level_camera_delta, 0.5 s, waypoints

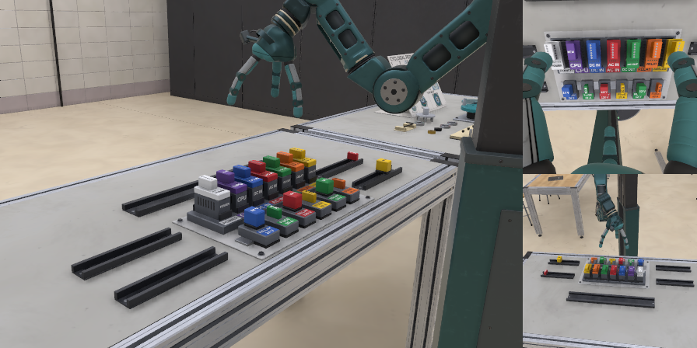R 19 186 1102, -11 99 10, 94 7 32, 148, tips 0 -84 153, 74 42 153, -73 42 153. Base. Camera 1245, 1 31 95, 100 -2 0

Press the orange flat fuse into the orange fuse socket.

done
